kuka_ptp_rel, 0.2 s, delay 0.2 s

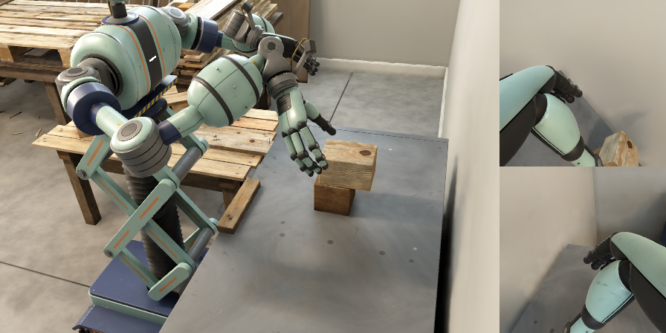R joints 90 38 -70 95 37 -111 138, 674 -276 264, 63 8 -77, 6 -100 -5, 96, tips 15 -13 123, 21 106 124, 4 106 125, -13 107 122. L joints 60 34 -46 141 24 -102 145, 512 71 276, 60 -72 -34, -70 -68 22, 96, tips 15 12 123, 21 -106 124, 4 -106 125, -13 -107 122. Torso joints 362. Camera 850 -1058 788, -33 75 -58, 93 35 -8

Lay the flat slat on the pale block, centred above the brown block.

R: PTP_REL {A1 -0.15, A2 0.26, A3 0.09, A4 0.08, A5 -0.08, A6 0.19, A7 -0.10}
L: PTP_REL {A1 0.03, A2 -0.02, A3 -0.01, A4 0.16, A5 -0.02, A6 -0.15, A7 0.06}
